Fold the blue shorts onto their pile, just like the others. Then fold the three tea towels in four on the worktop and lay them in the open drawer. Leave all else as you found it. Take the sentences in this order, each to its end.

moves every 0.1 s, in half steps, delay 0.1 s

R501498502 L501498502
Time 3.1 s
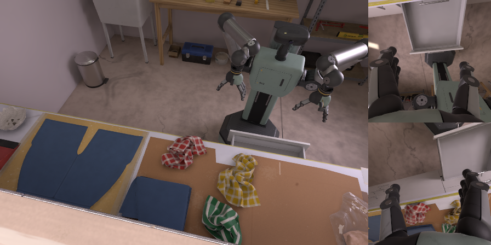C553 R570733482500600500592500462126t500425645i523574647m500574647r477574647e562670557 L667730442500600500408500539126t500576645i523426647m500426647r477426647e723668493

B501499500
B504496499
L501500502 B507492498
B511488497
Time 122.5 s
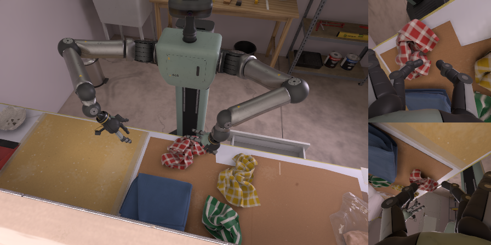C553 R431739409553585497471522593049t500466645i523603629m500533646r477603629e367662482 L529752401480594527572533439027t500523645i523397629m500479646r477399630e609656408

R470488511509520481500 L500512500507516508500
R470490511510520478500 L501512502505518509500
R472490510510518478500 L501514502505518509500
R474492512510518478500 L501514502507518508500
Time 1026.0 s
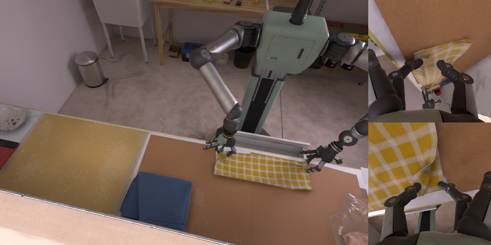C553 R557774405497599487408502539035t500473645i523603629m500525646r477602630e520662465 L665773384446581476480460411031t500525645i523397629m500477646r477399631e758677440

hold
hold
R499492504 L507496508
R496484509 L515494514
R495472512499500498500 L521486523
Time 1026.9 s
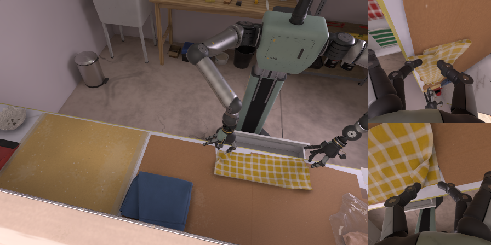C553 R556766408498599486408504539035t500473645i523603629m500525646r477602630e517658469 L671768390448582475480460410030t500525645i523397629m500477646r477397629e764675447

R499456504500504494500 L502454508507496494500e499478496
R502456499500504494500 L497454503509494495500e492476486
R506456498500504494500 L492454500509492495500
R510458497498504494500 L488454501508490493500
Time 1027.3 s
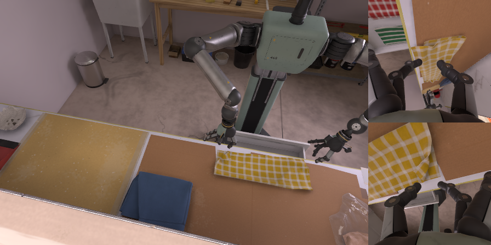C553 R556755409503599486410509543035t500473645i523603629m500525646r477602630e513653474 L672757392452585478482466408030t500525645i523397629m500477646r477397629e765669447

R511458495498506492500 L484452501508490493500
R509468495 L484462501507494496500
R507478496499502496500 L487474500505496496500
R506488498 L494486500
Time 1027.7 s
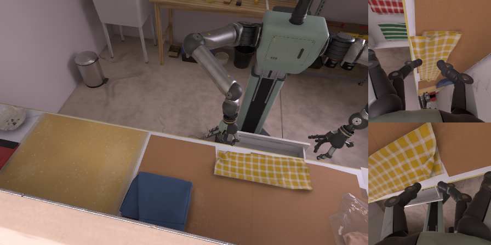C553 R558747407506599484412513546035t500473645i523603629m500525646r477602630e513651475 L669749391457588480487472405030t500525645i523397629m500477646r477397629e762666443

hold
L499498502
hold
hold
hold
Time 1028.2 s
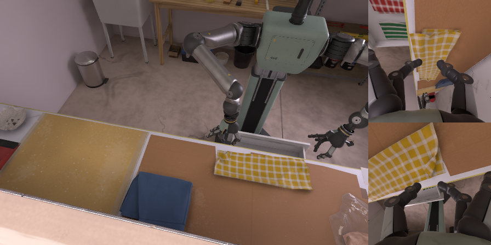C553 R559746407507598484412514546035t500473645i523603629m500525646r477602630e513651475 L668748391458588480487473405030t500525645i523397629m500477646r477397629e761666443

R499500502
R499500502
L499500504
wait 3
L501498504498500501500t500504500m500496500
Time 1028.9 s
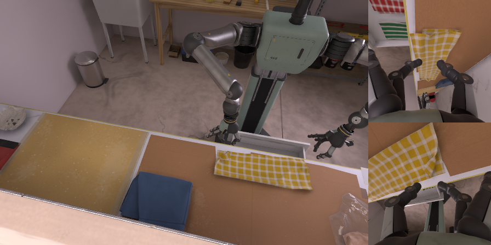C553 R559747407507598484412514546035t500473645i523603629m500525646r477602630e513651475 L668748391458588480487473405030t500525645i523397629m500477646r477397629e761666443

L502500506496502499500t500508500m500493500
L502502508495504497500t500511500m500490500
L503504510495504497500t500510500m500490500
L503506512493506498500t500507500
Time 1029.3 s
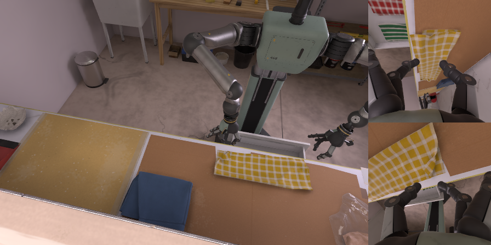C553 R559747407507598484412514546035t500473645i523603629m500525646r477602630e513651475 L669748392458588479485470406046t500532645i523397629m500469647r477397629e762666444

L504508513491508496500
L505510515488508495500
L505512517486510496500
L505514515486510496500
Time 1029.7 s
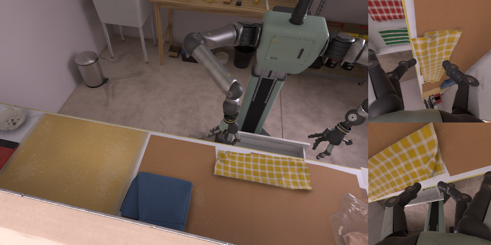C553 R559747407507598484412514546035t500473645i523603629m500525646r477602630e513651475 L670751395459588475479464409055t500537645i523397629m500464647r477397629e763667445

L504514513486510496500
L504516513488510495500
L504516513488510495500
L501516512487508498500
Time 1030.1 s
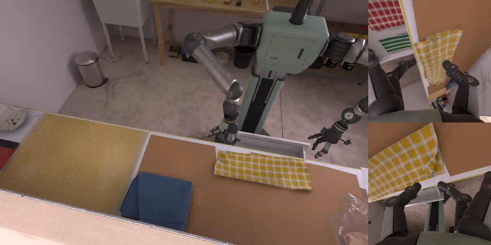C553 R559747407507598484412514546035t500473645i523603629m500525646r477602630e513651475 L671755397460586469470456415056t500537645i523397629m500464647r477397629e765669448

L502518514486508496500
L501518512488510495500
L503520510488510495500
L502520508487510498500
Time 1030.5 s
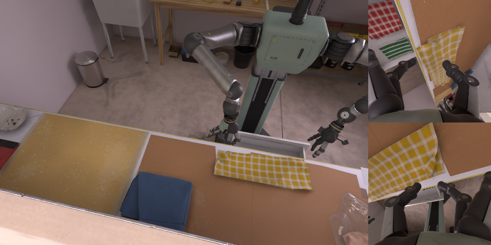C553 R559747407507598484412514546035t500473645i523603629m500525646r477602630e513651475 L671759399460584464463449422056t500537645i523397629m500464647r477397629e767671450

L501520510485508500500
L499522511485508500500
L501524510485508500500
L500524508486508502500
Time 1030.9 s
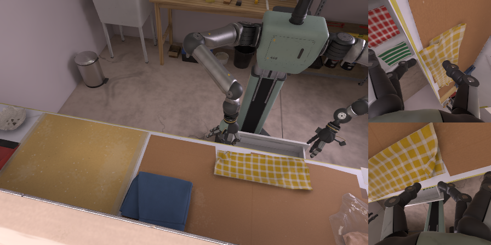C553 R559747407507598484412514546035t500473645i523603629m500525646r477602630e513651475 L671764401459581458458442430056t500537645i523397629m500464646r477397629e768674452

L498526509486508502500
L498528507486508502500
L498528507485508500500e497512497
L497530505484508501500
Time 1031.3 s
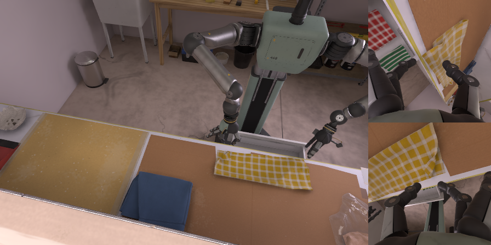C553 R559747407507598484412514546035t500473645i523603629m500525646r477602630e513651475 L671771402455575452454434441056t500537645i523397629m500464647r477397629e769678455

L495530504486508502500
L495532504492506500500
L493528498
L490524495498500501500
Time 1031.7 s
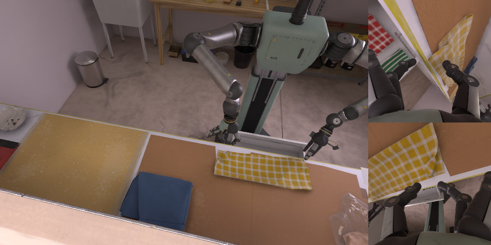C553 R559747407507598484412514546035t500473645i523603629m500525646r477602630e513651475 L670778402452571449452430448056t500537645i523397629m500464647r477397629e767682452

L490522493
L492518494
L494512495
hold
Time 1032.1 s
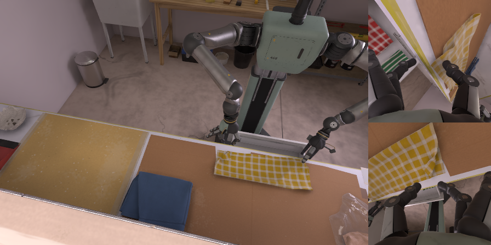C553 R559747407507598484412514546035t500473645i523603629m500525646r477602630e513651475 L668782400452571448452430448056t500537645i523397629m500464647r477397629e765684450

hold
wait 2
L500500500
L500502500
L500504500
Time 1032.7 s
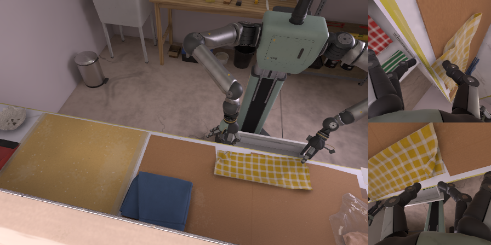C553 R559747407507598484412514546035t500473645i523603629m500525646r477602630e513651475 L668782400452571448452430448056t500537645i523397629m500464647r477397629e764685449

L500504500
L500504500
hold
hold
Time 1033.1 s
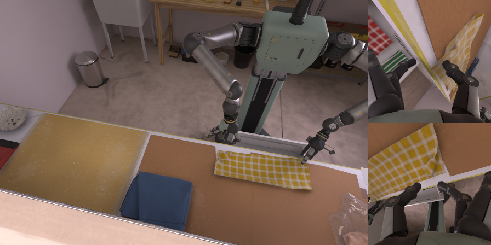C553 R559747407507598484412514546035t500473645i523603629m500525646r477602630e513651475 L668783399452571448452430448056t500537645i523397629m500464647r477397629e764685448

hold
L501500502
Lt500497500m500503500
Lt500495500m500505500
hold
Lt500495500m500505500
Lt500499500m500505500
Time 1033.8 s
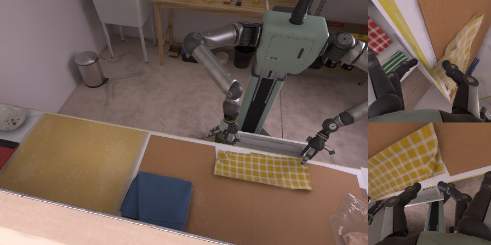C553 R559747407507598484412514546035t500473645i523603629m500525646r477602630e513651475 L668784399452571448452429448051t500536645i523397629m500468647r477397629e764685448

Lt500497499i500501501m500504499
Lt500493499i500503502m500509498r500502502
Li500503503r500503503
Lt500492499i500504503m500508498
Lt500491499i500505504m500510498r500503503
Li500504503m500511498r500503502
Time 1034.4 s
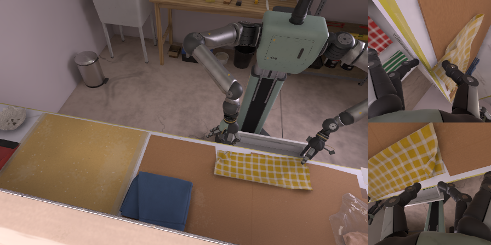C553 R559747407507598484412514546035t500473645i523603629m500525646r477602630e513651475 L668784399452571448452429448048t500536645i523400631m500470646r477400631e764685449

Lt500490498i500505504m500513497r500503502
Lt500489498i500505503m500515497r500503502
Lt500488498i500504503m500516496r500505504
Lt500487497i500503502m500517495r500506504
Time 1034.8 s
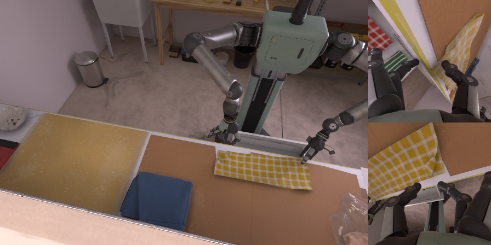C553 R559747407507598484412514546035t500473645i523603629m500525646r477602630e513651475 L668784399452571448452429448047t500535645i523406636m500470647r477403634e764685449

Lt500486497i500502502m500519494
Lt500485497i500503502m500520494r500503502
Lt500485497i500503502m500522493r500503502
Lt500484497i500502501m500523493r500503502
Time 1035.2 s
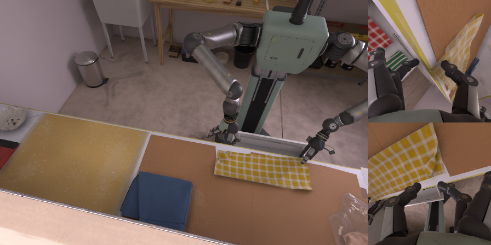C553 R559747407507598484412514546035t500473645i523603629m500525646r477602630e513651475 L668784399452571448452429448046t500534644i523411639m500470647r477410639e764685449

Lt500483496i500502501m500524492r500503502
Lt500482496i500502501m500526491r500503502
Lt500482496i500503501m500527491
Lt500481495i500503502m500528490r500503501
Lt500480495m500530489r500502501
Lt500479495i500502501m500531489r500502501
Li500503501m500532488r500502501
Lt500478494i500503501m500533487r500503501
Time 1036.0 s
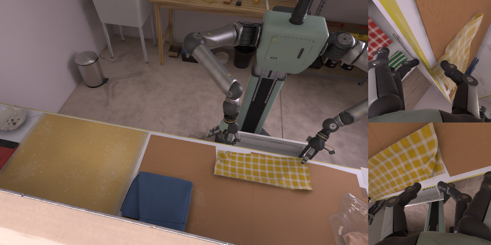C553 R559747407507598484412514546035t500473645i523603629m500525646r477602630e513651475 L668783399452570448453429448045t500532644i523417642m500470647r477416642e764686449

Lt500477494i500502501m500535486r500503501
Lt500476493i500502501m500536485r500502501
Li500502501m500537485r500502501
Lt500475492i500503501m500538483r500502502
Li500503501r500503501
Li500502501r500502501
Li500501501r500502501
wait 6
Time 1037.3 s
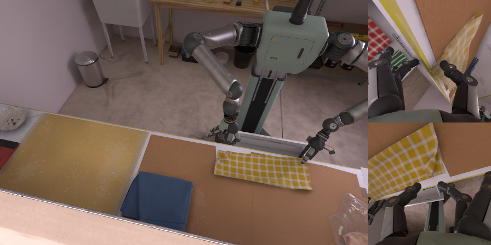C553 R559747407507598484412514546035t500473645i523603629m500525646r477602630e513651475 L668783399452570447453429448044t500531644i523422645m500470647r477422645e764686449

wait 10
L499500502
hold
L497498505t500476493
L496496507
L496496509
L495494512t500476493m500539483
L495492512
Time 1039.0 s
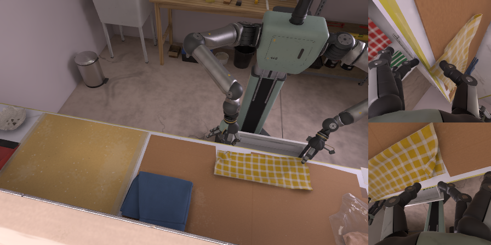C553 R559747407507599484412514546035t500473645i523603629m500525646r477602630e513651475 L668783399452570447453428449043t500530644i523422645m500470648r477422645e764686449

L494492514m500540482
L494492516t500477493
L493490519t500477493m500542481
L493490519
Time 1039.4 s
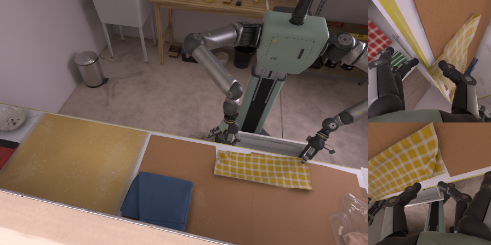C553 R559747407507599484412514546035t500473645i523603629m500525646r477602630e513651475 L668783399452570446453428449042t500528644i523422645m500469648r477422645e764686449

L492488521
L490488524t500477492m500543479
L491486526m500544479
L491486526
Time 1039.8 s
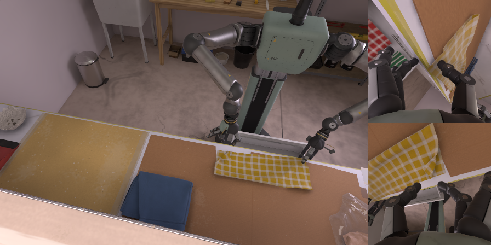C553 R559747406507599484412514546035t500473645i523603629m500525646r477602630e513651476 L668782399452569446453428449040t500525643i523422645m500468649r477422645e764686450

L489484528
L489482528m500545478
L494484523t500481494m500538482
L495494504t500490498i500499500m500510497r500499499
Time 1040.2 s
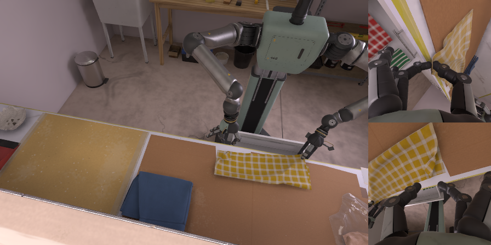C553 R559746408507598484412514546035t500473645i523603629m500525646r477602630e513651476 L667780404452570447452429448000t500513640i523422645m500498638r477422645e765685451

L496498499t500492499m500507499
L498498501t500496501i500501500m500501503r500501500
L499496504t500495500m500502501
L500496506t500494499m500503500
